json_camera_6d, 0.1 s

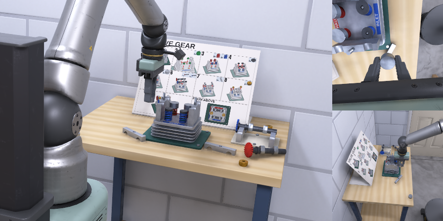R -51 -43 1494, -8 95 30, -27 27 -92, 30. Camera 545, 8 -95 -29
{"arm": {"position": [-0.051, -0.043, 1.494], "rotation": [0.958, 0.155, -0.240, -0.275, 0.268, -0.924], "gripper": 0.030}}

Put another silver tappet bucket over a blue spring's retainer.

{"arm": {"position": [0.002, -0.048, 1.497], "rotation": [0.958, 0.152, -0.242, -0.275, 0.267, -0.923], "gripper": 0.020}}
